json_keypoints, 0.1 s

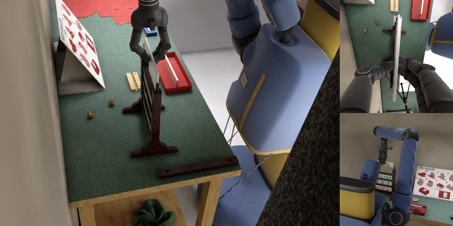R 605 115 342, -7 0 -100, -100 2 7, 2, tips 0 -14 176, 15 10 177, -15 10 177. Base. Camera 830 1099 1010, -22 -71 -67, -97 24 6
{"arm": {"points": [612.8, 115.3, 461.3, 615.5, 115.2, 340.8, 593.8, 115.6, 342.3], "thumb": [0.0, -14.0, 175.8], "index": [15.2, 10.2, 177.5], "middle": [-15.2, 10.3, 177.4]}, "base": [0.0, 0.0, 0.000]}

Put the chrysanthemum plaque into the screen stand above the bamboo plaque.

{"arm": {"points": [614.5, 114.7, 457.3, 614.7, 114.2, 336.8, 594.8, 114.6, 338.5], "thumb": [0.0, 9.8, 163.4], "index": [15.2, -8.6, 168.8], "middle": [-15.2, -8.0, 168.7]}, "base": [0.0, 0.1, 0.000]}
